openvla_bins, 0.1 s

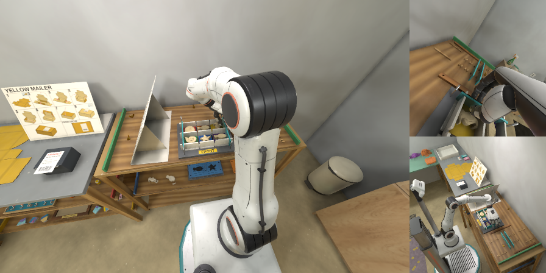R 119 -82 815, 10 64 76, 99 -17 1, 18, tips 21 47 177, 34 86 178, 9 86 178, -15 58 89, -31 56 81. Base. Camera 652, 0 -64 -77

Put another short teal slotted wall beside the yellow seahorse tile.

128 128 128 128 128 128 35 128 128 128 128 128 128 128 128 128 128 127 129 128 128 130 128 128 128
